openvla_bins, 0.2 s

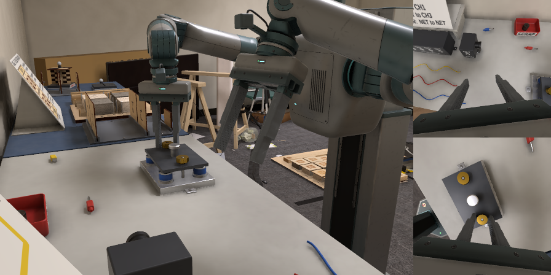R -106 15 990, 1 96 29, -99 -3 14, 37. L 55 20 628, -36 93 -3, -63 -22 74, 80. Base. Camera 371, -1 -96 -29

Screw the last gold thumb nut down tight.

128 128 127 128 46 105 74 128 128 128 128 128 128 159 128 128 128
